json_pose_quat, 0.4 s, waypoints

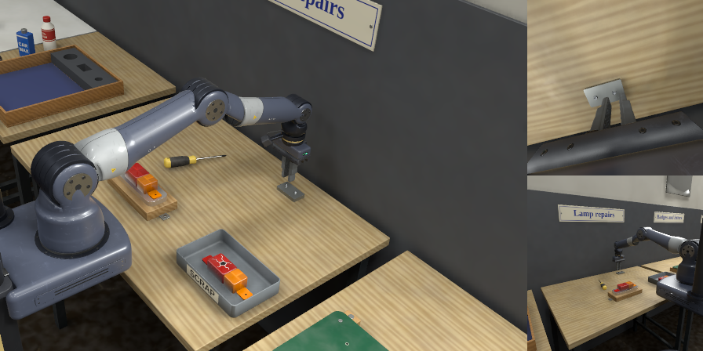R 738 0 53, 0 0 -100, 0 100 0, 17. Base. Camera -383 -1091 1136, 56 60 -57, 76 -64 8
{"arm": {"position": [0.738, 0.000, 0.053], "rotation": [0.002, 0.000, 1.000, 0.001], "gripper": 0.017}, "base": [0.000, 0.000, 0.000]}

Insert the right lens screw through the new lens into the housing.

{"arm": {"position": [0.736, 0.000, 0.038], "rotation": [-0.001, 0.001, 1.000, 0.002]}, "base": [-0.001, 0.000, 0.000]}
